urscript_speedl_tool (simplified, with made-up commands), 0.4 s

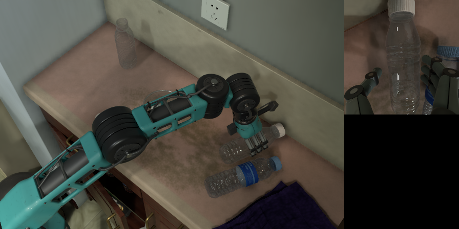R 193 1024 605, 21 98 2, 46 -8 -88, 67, tips 0 -42 122, 19 40 123, 0 40 123, -19 40 123. Camera 2071, -2 83 56, 100 2 0

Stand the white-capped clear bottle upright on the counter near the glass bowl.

speedl(in_tool([-0.006, -0.007, 0.027, 0.00, 0.00, 0.00]), a=5)
rq_move(118)
set_thumb([0.000, -0.003, 0.000])
set_index([0.000, -0.017, 0.000])
set_middle([0.000, -0.018, 0.000])
set_ring([0.000, -0.016, 0.000])
